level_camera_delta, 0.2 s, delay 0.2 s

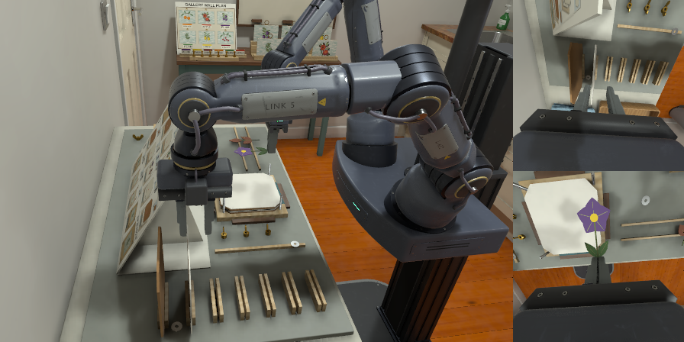R 76 528 962, 0 100 0, -18 0 98, 1. L -72 447 525, 0 100 0, 98 0 18, 30. Base. Camera 656, 4 53 85, 100 -7 0

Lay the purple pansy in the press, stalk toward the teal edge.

R499529407500500500499 L500500499 B500500500
